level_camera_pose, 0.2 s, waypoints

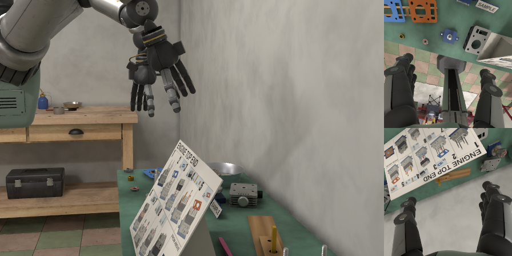R -29 109 1086, 39 92 10, 11 -16 98, 126, tips 0 -75 145, 23 74 147, 0 74 147, -23 74 147. L -156 185 1443, 0 100 0, 37 0 -93, 126, tips 0 76 145, 23 -74 147, 0 -74 147, -23 -74 147. Base. Camera 512, 0 17 99, 100 -1 0
R493527521539592510511484598126t500500500i500500500m500500500r500500500 L461546611500600500537500407126t500500500i500500500m500500500r500500500 B500500500

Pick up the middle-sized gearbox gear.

B517561480
